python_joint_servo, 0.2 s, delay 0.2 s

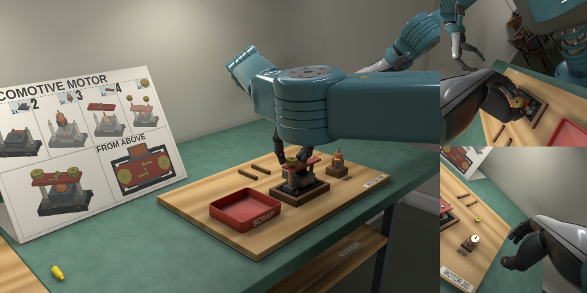R joints 118 53 -111 131 59 -77 91, 467 -212 171, 0 0 -100, 99 -15 0, 41, tips 15 19 124, 24 75 125, 7 75 125. L joints 90 18 -84 63 118 -80 -77, 517 46 118, -1 -1 -100, 47 88 -1, 32, tips 15 -24 124, 24 -70 125, 6 -70 125. Torso joints 296. Base. Camera 114 822 472, 57 -74 -36, -79 -61 1
right.servo_j([2.067, 0.934, -1.941, 2.281, 1.024, -1.342, 1.589])
right.gripper.move(0.041)
right.move_thumb(0.015, 0.019, 0.124)
right.move_index(0.024, 0.075, 0.125)
right.move_middle(0.007, 0.075, 0.125)
left.servo_j([1.570, 0.315, -1.469, 1.094, 2.065, -1.395, -1.347])
left.gripper.move(0.032)
left.move_thumb(0.015, -0.024, 0.124)
left.move_index(0.024, -0.070, 0.125)
left.move_middle(0.006, -0.070, 0.125)
torso.move(0.296)
base.move(0.000, 0.000, 0.000)

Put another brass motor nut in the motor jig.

right.servo_j([2.067, 0.935, -1.941, 2.280, 1.024, -1.341, 1.588])
right.move_thumb(0.015, 0.018, 0.124)
left.servo_j([1.578, 0.171, -1.460, 0.866, 2.060, -1.616, -1.662])
left.gripper.move(0.022)
left.move_thumb(0.015, -0.025, 0.124)
left.move_index(0.024, -0.062, 0.125)
left.move_middle(0.006, -0.063, 0.125)
